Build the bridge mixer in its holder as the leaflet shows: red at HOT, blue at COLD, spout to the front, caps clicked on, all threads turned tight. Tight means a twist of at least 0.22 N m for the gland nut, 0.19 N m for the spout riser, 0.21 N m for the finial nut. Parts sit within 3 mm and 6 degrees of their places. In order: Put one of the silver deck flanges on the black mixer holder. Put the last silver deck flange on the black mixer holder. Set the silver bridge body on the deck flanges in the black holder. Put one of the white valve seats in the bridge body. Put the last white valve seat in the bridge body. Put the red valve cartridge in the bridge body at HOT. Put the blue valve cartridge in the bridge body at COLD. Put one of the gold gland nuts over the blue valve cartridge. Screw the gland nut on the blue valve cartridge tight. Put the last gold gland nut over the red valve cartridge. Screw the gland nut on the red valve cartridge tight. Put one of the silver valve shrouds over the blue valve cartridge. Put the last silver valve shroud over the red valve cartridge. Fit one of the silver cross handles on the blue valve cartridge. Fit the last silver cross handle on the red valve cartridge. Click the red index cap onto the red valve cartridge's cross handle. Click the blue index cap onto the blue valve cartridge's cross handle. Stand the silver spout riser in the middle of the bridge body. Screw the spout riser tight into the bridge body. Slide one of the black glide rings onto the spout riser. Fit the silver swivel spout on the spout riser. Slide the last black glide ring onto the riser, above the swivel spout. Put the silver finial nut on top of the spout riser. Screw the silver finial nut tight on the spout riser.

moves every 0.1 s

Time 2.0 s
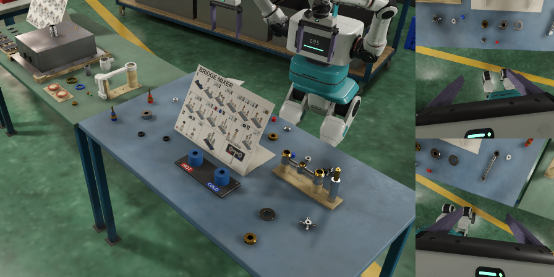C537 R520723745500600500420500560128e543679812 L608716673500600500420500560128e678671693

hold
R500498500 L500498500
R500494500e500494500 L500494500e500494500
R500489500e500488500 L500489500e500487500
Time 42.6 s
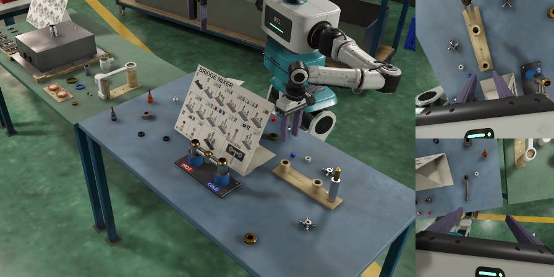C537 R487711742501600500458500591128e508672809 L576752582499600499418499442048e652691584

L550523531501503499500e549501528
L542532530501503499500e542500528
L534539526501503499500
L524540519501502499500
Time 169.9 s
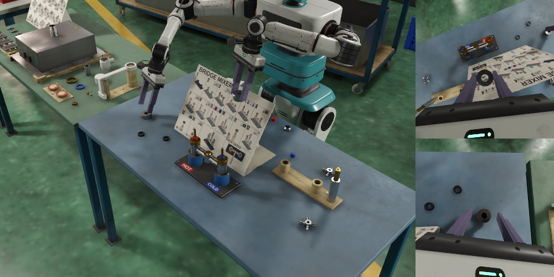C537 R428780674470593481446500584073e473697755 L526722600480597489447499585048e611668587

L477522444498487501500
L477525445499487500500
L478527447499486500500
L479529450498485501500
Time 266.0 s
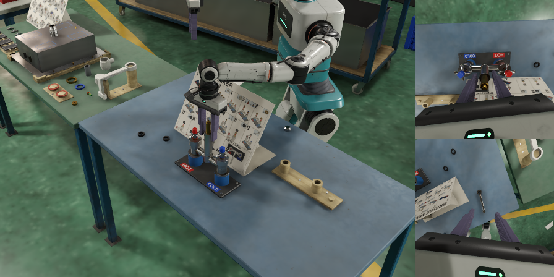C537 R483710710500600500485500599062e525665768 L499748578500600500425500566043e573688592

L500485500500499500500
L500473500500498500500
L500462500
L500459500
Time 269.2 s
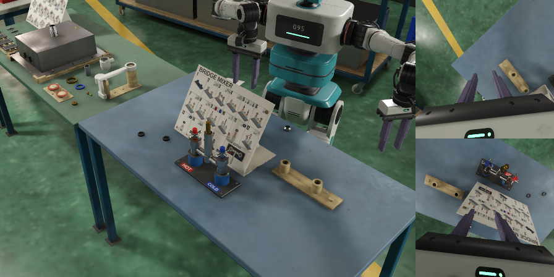C537 R534710603500600500414500550062e514665674 L647727534500600500402500481043e676679599

B503500538
R499500501 L499500500 B502500529
B501501520
L498500500 B501500510
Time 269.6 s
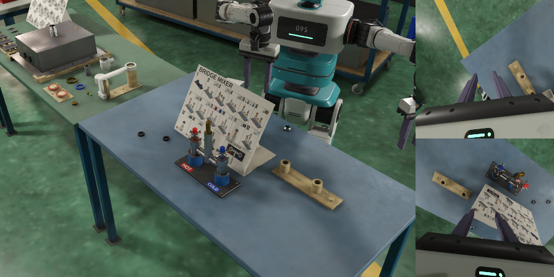C537 R542710597500600500410500543062e517665664 L661727536500600500404500473043e686679604

R499500500
hold
hold
hold
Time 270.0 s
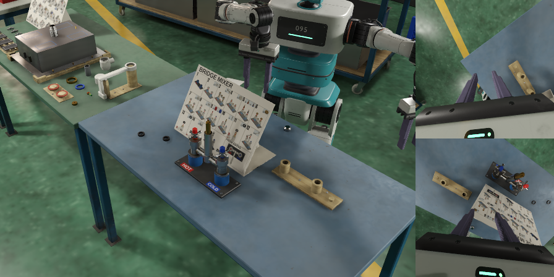C537 R542710597500600500410500543062e517665664 L660727536500600500404500473043e686679604

hold
hold
R499501501500501500500 L499501502
R494505503501504500500 L493505510
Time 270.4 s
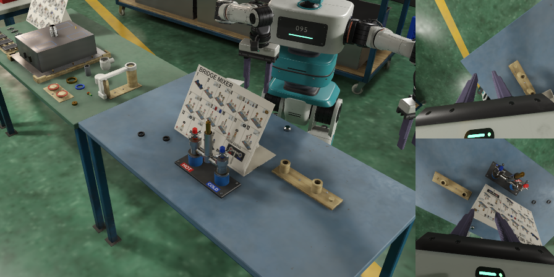C537 R542710597500600500410500545062e517665664 L660727537500600500404500473043e686679605

R487510506502509499500 L486510520
R478518510503517498500 L478515531500501500500
R470524513504523497500 L472519541500501500503
R463530516504526496500 L469522547
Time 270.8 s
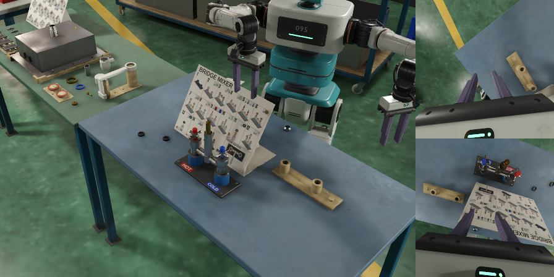C537 R531719602504600504426500568062e508669667 L650735552501600498404500474043e696684608

R459534518504526496497 L467523549501501501504
R457535519503525496500 L467524549
R457535518503523496500 L467524549
R457535518503521496500 L467524549e499505499
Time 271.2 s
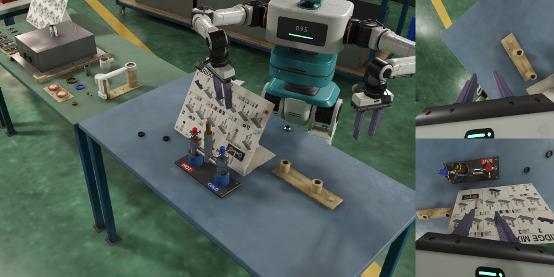C537 R512735610513599506456500590059e493678678 L635745574501600498403500474047e700688610

R457536518502521496500 L467524549e496503497
R457535518501521496500 L466523549
R457535518501520496497 L466524550502501501504
R457535517501520496500 L467524549
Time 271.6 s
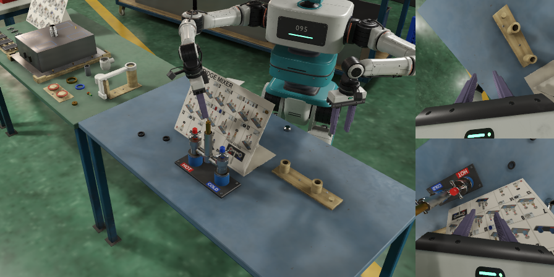C537 R493750618521598503487500599056e483687690 L621756596500600499403500475049e696690608

R457535517500520496500 L467524548501501500505
R457535517500521496500 L466524549e467508484
R457535516500523496500 L466523549
R457535515499524496500 L467523548
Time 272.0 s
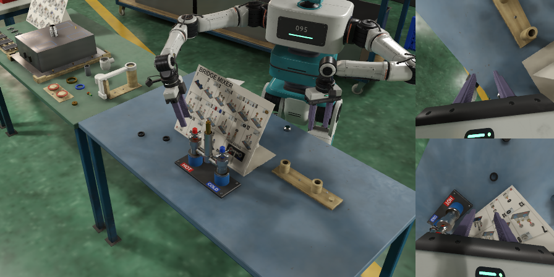C537 R474766626527596495521499598056e478695700 L606766617501600499403501476052e682694601

R458533515498525496500 L468523548501501501500
R464528513498526495500 L467523549e448515493
R470523510498524496500e496508516 L468523548500501501503e446515497
R478518507498518498500 L472520541e451515501
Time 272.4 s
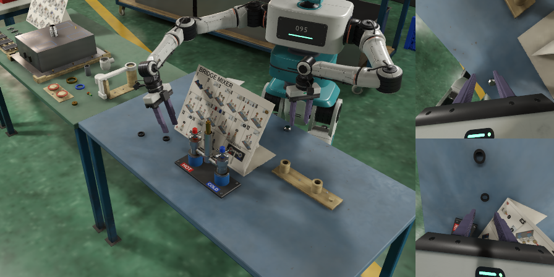C537 R459778631529594482555499584056e476701707 L593776638501600499403500477052e658701598

R484512505498511499500 L477516534
R493508502 L483512525
R497504500500501500500 L489508516
R500503499 L495506508
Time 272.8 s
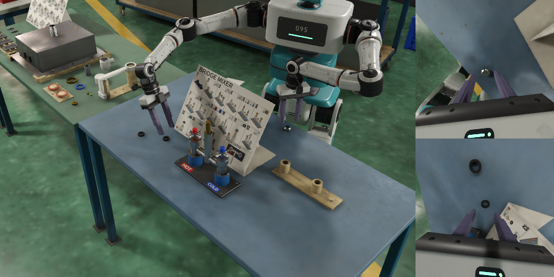C537 R456781632529593479560500580056e475703709 L586781648500600499403500477055e644706601

R501502500 L498505503
hold
L500501499
hold
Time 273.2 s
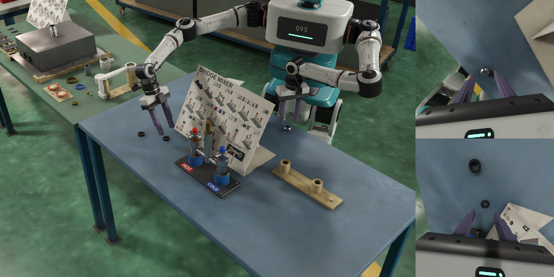C537 R456782632529593479560500580056e476703709 L586782648500600500403500477055e643707601

hold
L500500500
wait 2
R500504500
R500510500
R500515499
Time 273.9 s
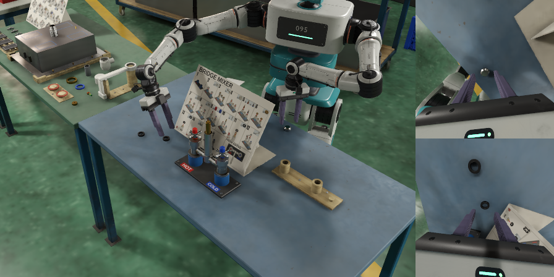C537 R456784632529593479560500580056e476704708 L586782648500600500403500477055e643707601

R499518499
R499516499
R499511500500500500462
R500507500
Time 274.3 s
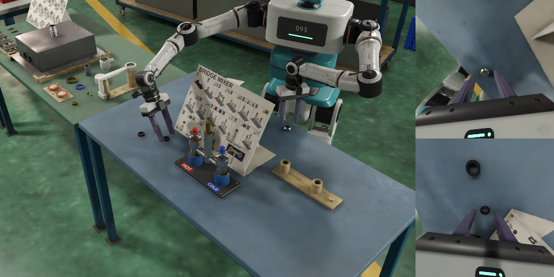C537 R456790632529593479560500580056e477707706 L586782648500600500403500477055e643707601

hold
hold
hold
hold
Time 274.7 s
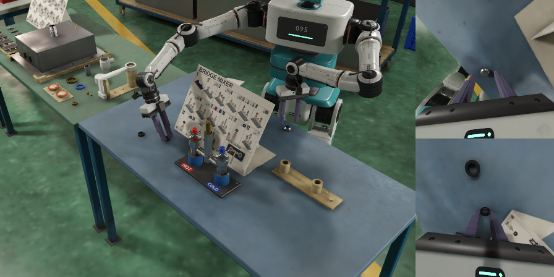C537 R456791632529593479560500580029e477708706 L586782648500600500403500477055e643707601

hold
hold
R502487498
R505473494500501500500
R511461486500506500500
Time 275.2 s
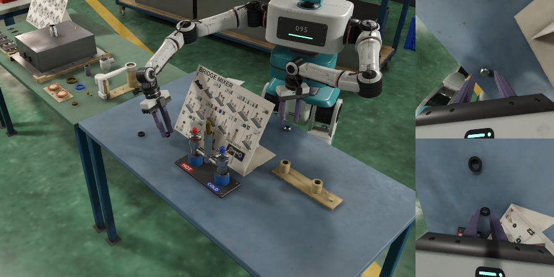C537 R457783630528593478561500579028e476705707 L586782648500600500403500477055e643707601

R517454478500511500500
R522451472500513500500
R526452469500513500500
R528453466500512499500
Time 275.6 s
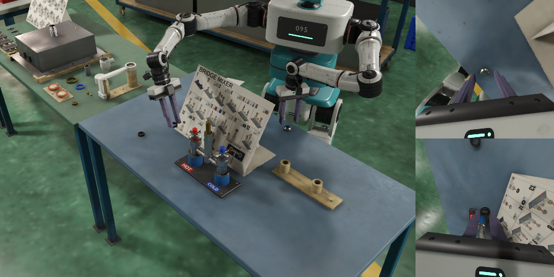C537 R467762617523594473576500566028e475696707 L586782648500600500403500477055e643707601

R529455464500511499500e507479479
R529457463500511500500e510476476
R530458463500511500500e513477474
R531459462499511500500e515481471
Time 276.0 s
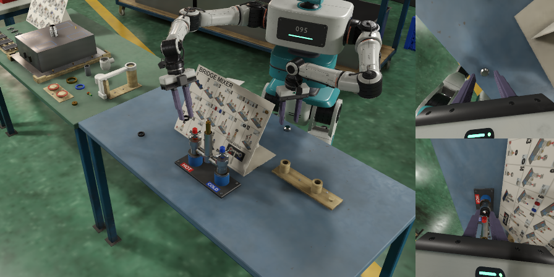C537 R480742600519593470586500552028e480686696 L586782648500600500403500477055e643707601

R532460461499511500500
R532463461500513500500
R530467462500514500500
R526474468499513500500
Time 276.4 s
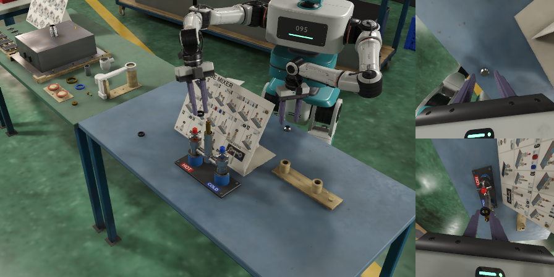C537 R494727584513594467594499534028e490678681 L586782648500600500403500477055e643707601

R520483474499512500500
R513495482499509500500
R509504488500505500500
R504507494
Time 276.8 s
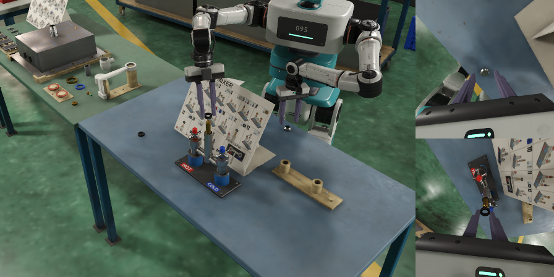C537 R500725576509593466597499523028e497675674 L586782648500600500403500477055e643707601

R501505499
R500503501
R499502500
hold
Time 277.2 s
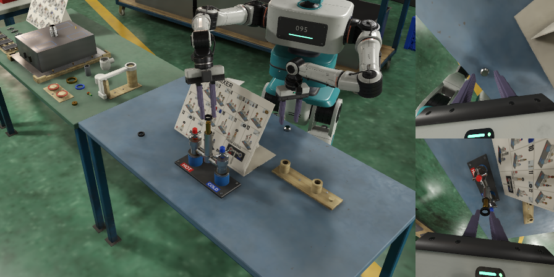C537 R499727576509593465597500523028e497676674 L586782648500600500403500477055e643707601

hold
hold
R501501501
R501502501
R500505500
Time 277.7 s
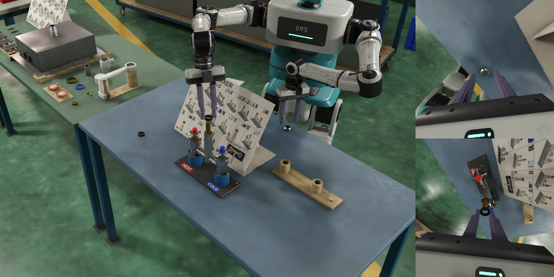C537 R500727577509593465597500523028e497676674 L586782648500600500403500477055e643707601

R500510500
R500518500
R500523500
R501527501500500500500
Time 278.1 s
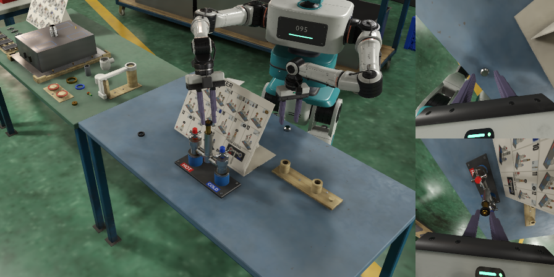C537 R500734576508593465597500523029e496680675 L586782648500600500403500477055e643707601

R500526500
R500517500
R500509500
R500503501
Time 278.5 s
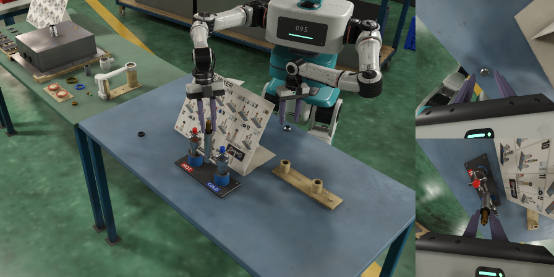C537 R500742576508593465597500523028e494683675 L586782648500600500403500477055e643707601

hold
hold
R500500500500500500500
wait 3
R500500500500500500514
R500501500
R500501501501500500500
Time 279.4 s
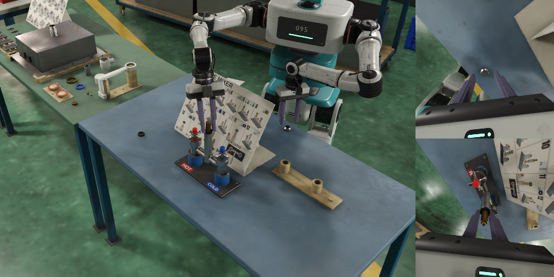C537 R500742576508593464597500523028e494683675 L586782648500600500403500477055e643707601

hold
hold
hold
R500495500
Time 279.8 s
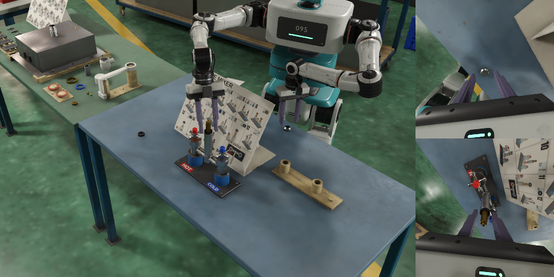C537 R500742577508593465597500523042e494683675 L586782648500600500403500477055e643707601

R500484499
R500472500
R499464501
R495463506499497500500
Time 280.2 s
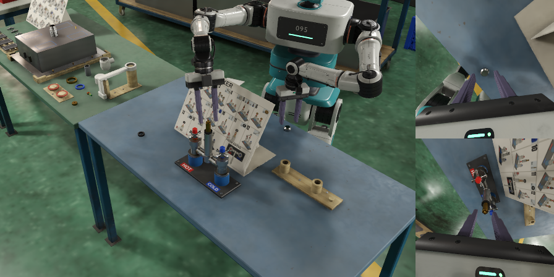C537 R499729577508593465597500524042e496678675 L586782648500600500403500477055e643707601

R485471516499489500500
R474480527498481499500
R466486537497475498500
R464491546497473498500
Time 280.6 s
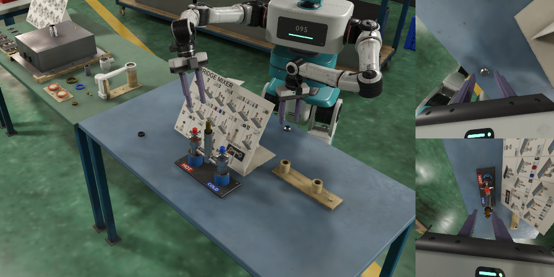C537 R487720591520592466586500552042e489677683 L586782648500600500403500477055e643707601

R465496551497474498500
R468500554498475497500
R471504556499476497500
R476507558499477497500
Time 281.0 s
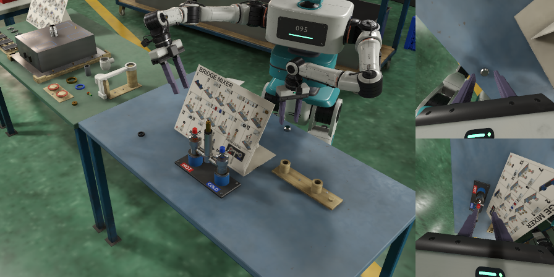C537 R474720615535589473561500580042e480680698 L586782648500600500403500477055e643707601

R481510561499478497500
R486512562499478497500
R491515563500478498500
R497517564500478497500
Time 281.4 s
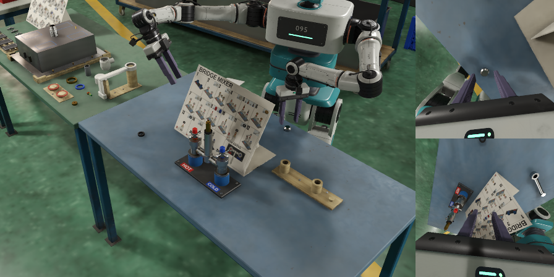C537 R468726642546587484531501595042e474685714 L586782648500600500403500477055e643707601

R502520564500479497500e493509539
R506522562501479497500e497508540
R511524561501478497500
R515528559501478497500
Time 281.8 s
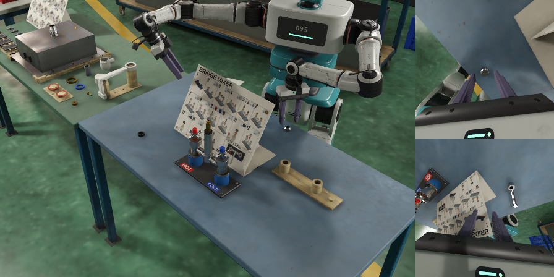C537 R472736669552585499499501600042e473690732 L586782648500600500403500477055e643707601

R517531557502478497500
R518534555502478496500
R520538551502477496500
R519544545502477497500
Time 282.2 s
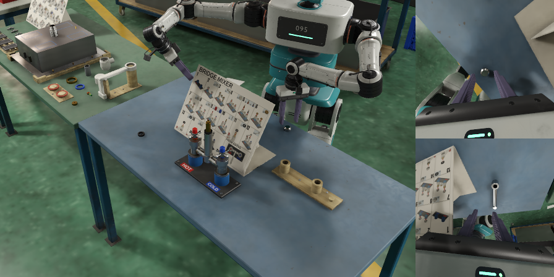C537 R480751693553583519466500594042e475694747 L586782648500600500403500477055e643707601

R516549536502481498500
R513551527502486498500
R507547515
R502539505
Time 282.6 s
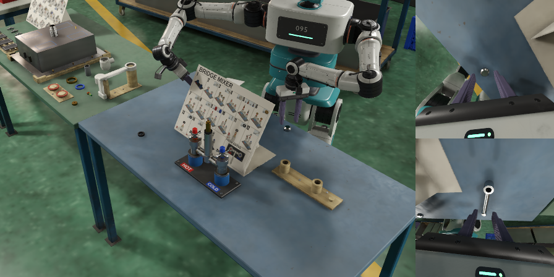C537 R485773702551581530451500587042e476696750 L586782648500600500403500477055e643707601

R500528501
R500519500
R500511499
R500505499
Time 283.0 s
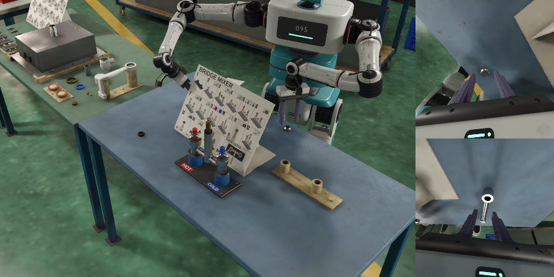C537 R485780702551581529451500587042e475698748 L586782648500600500403500477055e643707601

R500502500
R500501500
hold
hold
R499505500
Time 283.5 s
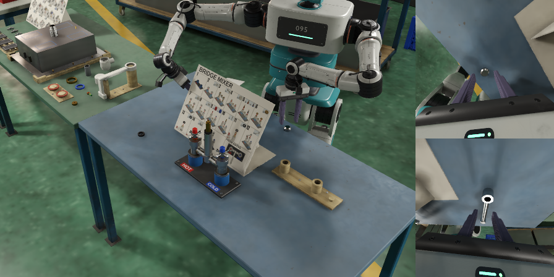C537 R485780702551581529451500587042e475698748 L586782648500600500403500477055e643707601

R499510500499499500500
R499515500
R498518500500499500500e498502492
R498516500
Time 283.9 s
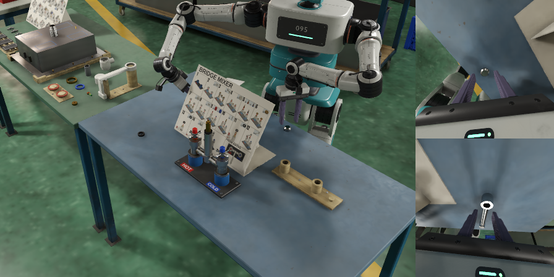C537 R484787703551581529450500586042e475700746 L586782648500600500403500477055e643707601

R498511499500500500465
R500507501
R500503500
hold
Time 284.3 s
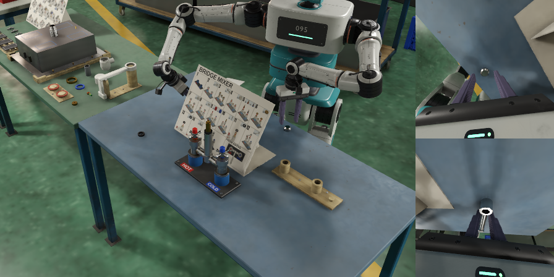C537 R484790702551581530450500586018e474700744 L586782648500600500403500477055e643707601

hold
hold
hold
R500487500
R500472500
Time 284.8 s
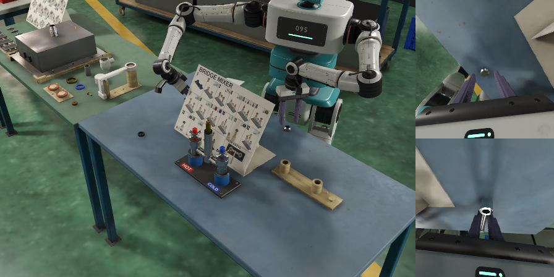C537 R484786702551581529450500586017e475700745 L586782648500600500403500477055e643707601

R501456500
R500444500
R500438500
R501440500
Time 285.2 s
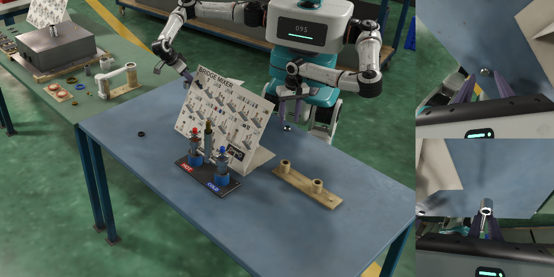C537 R484762702550582529450500586017e476695752 L586782648500600500403500477055e643707601

R500459499
R500479498
R500489498
R500490498
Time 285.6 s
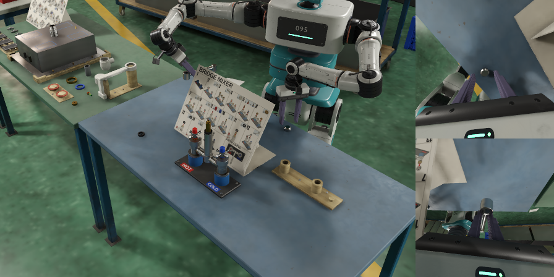C537 R484752702551581529450500586017e476694752 L586782648500600500403500477055e643707601

R499489498
R499489498
R500489497e499494497 Le499500500
R500489497e499490497 Le499500500
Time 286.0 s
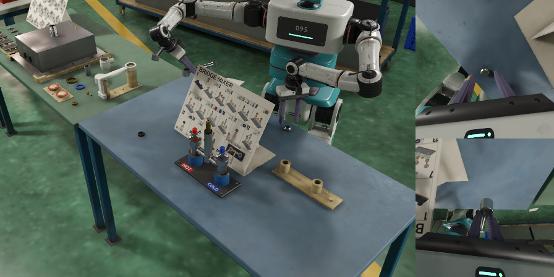C537 R483747701551581529450500587017e476693751 L586782648500600499403500477055e643707601

R499488497e499489497 Le499500500
R499489498e501490497
R499489498e500489497
R498481491e499482490
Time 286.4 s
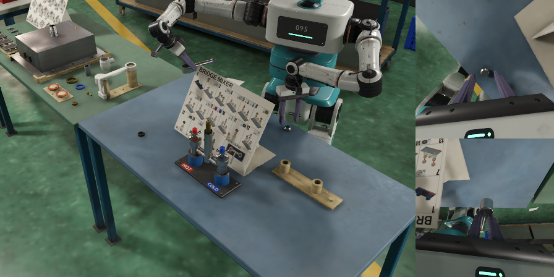C537 R483742699551581529450500586017e476688750 L586782648500600499403500477055e643706601

R494465477e498465474
R490455463e500455459
R489455455e505452449
R491463450500503500500e509459445
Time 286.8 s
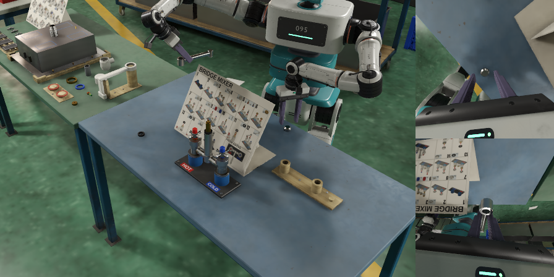C537 R479724683551581529450500587017e476671734 L586782648500600499403500477055e643707601

R493469447500511501500e511472449
R496475446500520501500
R498480447500528500500e504501472
R499484447499534500500e499508485
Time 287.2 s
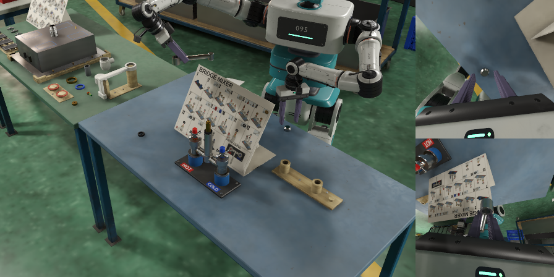C537 R477714659557581511482499598017e480664715 L586782648500600499403500477055e643707601

R500486447499536500500e498508493
R501487447500536499500e499505496
R502489446500535499500
R503491446499535500500
